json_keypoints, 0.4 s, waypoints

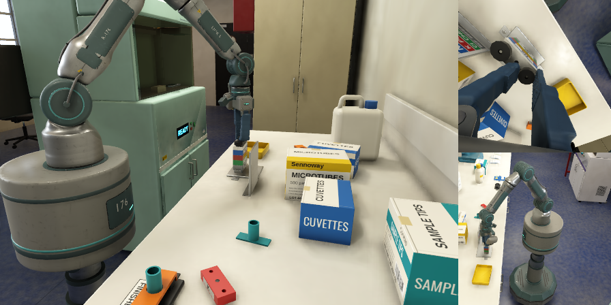R 470 306 120, 1 1 -100, -46 89 1, 29. Camera 626 -776 399, -17 94 -30, 98 18 -1
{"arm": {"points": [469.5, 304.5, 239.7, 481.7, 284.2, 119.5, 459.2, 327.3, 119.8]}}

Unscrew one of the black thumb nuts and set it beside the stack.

{"arm": {"points": [461.6, 294.2, 240.3, 481.6, 292.0, 120.3, 442.8, 297.4, 120.2]}}
